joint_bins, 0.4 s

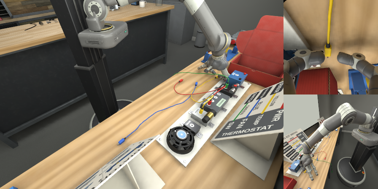R joints -21 70 -31 75 65 51 163, 781 117 837, 27 33 -90, -71 71 4, 21, tips 0 -23 158, 30 125 157, 0 22 160, -30 124 157. Torso joints 858. Base. Camera 544 -733 1356, -25 70 -67, 95 29 -5

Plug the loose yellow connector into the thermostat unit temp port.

124 126 131 136 134 122 125 38 128 127 128 128 128 128 128 128 128 128 128 128 128 128 128 128
